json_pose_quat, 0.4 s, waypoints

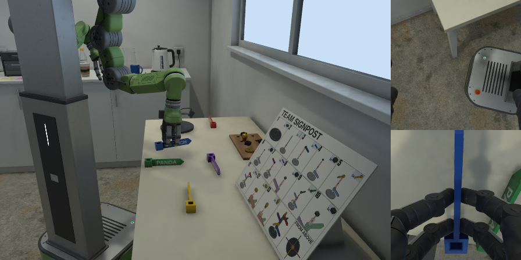R 42 -454 63, -6 7 -100, -66 -75 -1, 0, tips 19 -6 145, 18 9 145, -18 8 145, -18 -7 145. L 300 86 255, 13 -50 -86, -98 -21 -3, 126, tips 18 74 147, 18 -74 147, -18 -74 147, -18 74 147. Base. Camera -917 -1096 538, 82 45 -34, 48 -88 0
{"right": {"position": [0.042, -0.454, 0.063], "rotation": [0.023, -0.934, 0.353, 0.043], "gripper": 0.000, "thumb": [0.019, -0.006, 0.145], "index": [0.018, 0.009, 0.145], "middle": [-0.018, 0.008, 0.145], "ring": [-0.018, -0.007, 0.145]}, "left": {"position": [0.300, 0.086, 0.255], "rotation": [0.157, 0.746, -0.610, 0.215], "gripper": 0.126, "thumb": [0.018, 0.074, 0.147], "index": [0.018, -0.074, 0.147], "middle": [-0.018, -0.074, 0.147], "ring": [-0.018, 0.074, 0.147]}, "base": [0.000, 0.000, 0.000]}

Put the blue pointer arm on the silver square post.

{"right": {"position": [0.127, -0.460, 0.093], "rotation": [-0.022, -0.996, 0.085, -0.018], "thumb": [0.018, 0.020, 0.128], "index": [0.018, -0.029, 0.119], "middle": [-0.018, -0.029, 0.119], "ring": [-0.018, 0.029, 0.119]}, "left": {"position": [0.301, 0.086, 0.255]}}
